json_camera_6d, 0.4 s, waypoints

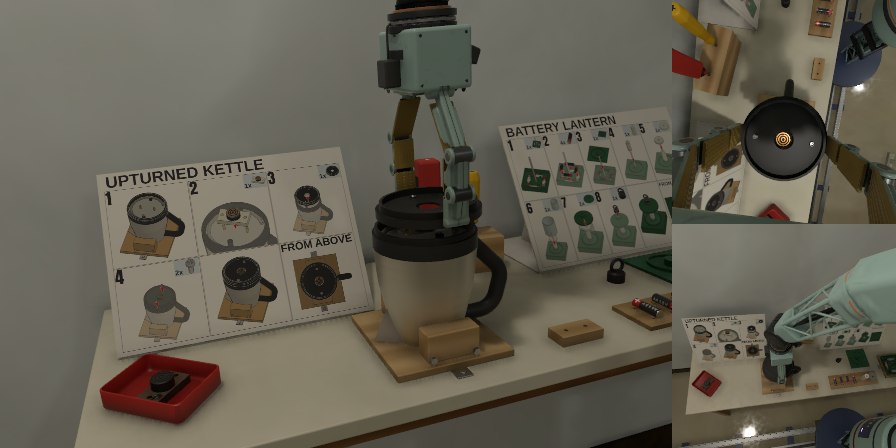R 133 -29 809, 8 95 31, 29 27 -92, 151. Camera 1194, -7 -95 -29
{"arm": {"position": [0.133, -0.029, 0.809], "rotation": [0.953, -0.166, 0.254, 0.292, 0.269, -0.918], "gripper": 0.151}}

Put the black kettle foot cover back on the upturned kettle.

{"arm": {"position": [0.127, -0.027, 0.807], "rotation": [0.954, -0.148, 0.260, 0.292, 0.267, -0.918], "gripper": 0.128}}
